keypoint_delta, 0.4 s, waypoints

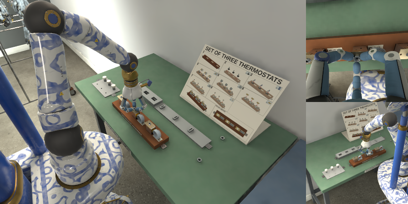R -99 645 707, 1 100 0, 6 0 -100, 18, tips 0 -17 132, 15 8 132, -15 8 132. Base. Camera 1559, -1 65 76, 100 2 0

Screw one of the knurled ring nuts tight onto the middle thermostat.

R501498499468500490527500509t500499500i501501500m499501500 B500500500
